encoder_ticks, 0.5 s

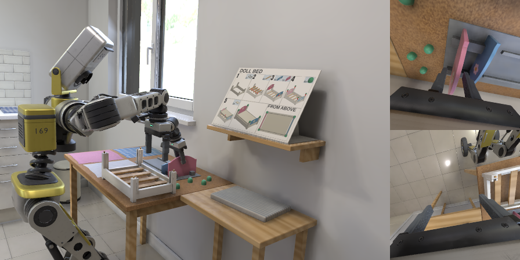R joints 46 107 -29 131 -69 95 -149, 261 -377 247, 0 0 -100, 0 100 0, 110. L joints 86 -7 -100 44 -102 69 -125, 607 -40 93, 34 0 -94, 1 100 0, 37. Torso joints 362. Base. Camera -316 -1362 547, 60 78 -18, 80 -60 6
2567,3265,1718,3537,1259,3134,357,110,3030,1974,915,2554,886,2832,624,37,362,0,0,2048

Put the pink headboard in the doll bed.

2567,3265,1718,3536,1259,3134,357,110,3030,1974,915,2554,886,2832,624,0,362,0,0,2048
